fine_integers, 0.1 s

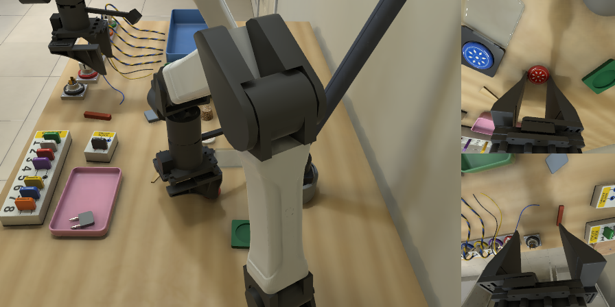R 399 -295 118, -3 -1 -100, 0 100 -1, 75. L 160 10 17, 0 1 -100, -41 91 1, 39. Camera 153 561 600, -4 -74 -67, -100 4 2
39887,-29511,11754,-22,-31114,91,7500,16030,1042,1672,6577,-30694,-134,3921

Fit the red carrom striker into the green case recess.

39886,-29503,11753,-19,-31114,91,7500,16037,1069,2232,6577,-30694,-134,3712
